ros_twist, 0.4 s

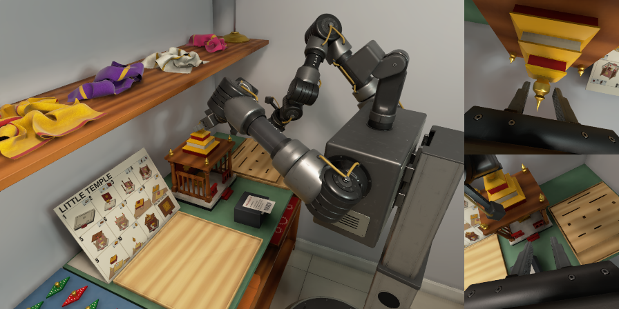R 487 -95 309, 64 -4 -77, -6 -100 0, 34. L 719 0 323, 81 6 -58, -8 100 -1, 43. Base. Camera -89 866 884, 51 -69 -51, -80 -60 0

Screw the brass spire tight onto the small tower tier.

right_twist: {linear: {x: 0.000, y: 0.000, z: 0.000}, angular: {x: 0.00, y: 0.00, z: 0.00}}
right_gripper: {position: 0.034}
left_twist: {linear: {x: -0.001, y: -0.001, z: -0.001}, angular: {x: -0.01, y: -0.01, z: 0.21}}
left_gripper: {position: 0.043}
cmd_vel: {linear: {x: 0.000, y: 0.000}, angular: {z: 0.000}}
